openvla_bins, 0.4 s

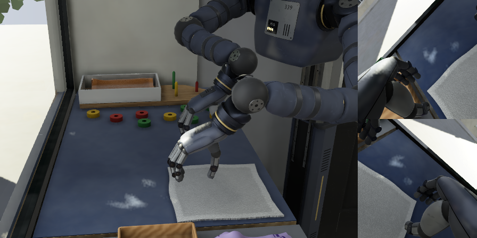R 60 45 1115, -1 92 38, -99 5 -15, 51, tips 15 14 124, 21 80 125, 4 80 125, -12 80 122, -28 83 110. L 38 119 945, -1 91 41, 99 5 -9, 51, tips 15 -14 124, 21 -80 125, 4 -80 125, -12 -80 121, -28 -82 109. Base. Camera 1544, 1 -92 -40

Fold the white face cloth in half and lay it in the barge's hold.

144 145 145 128 110 120 136 128 128 128 128 128 128 128 128 128 128 128 128 128 128 128 164 145 145 128 128 128 134 128 128 128 128 128 128 128 128 128 128 128 128 128 128 128 128 128 128
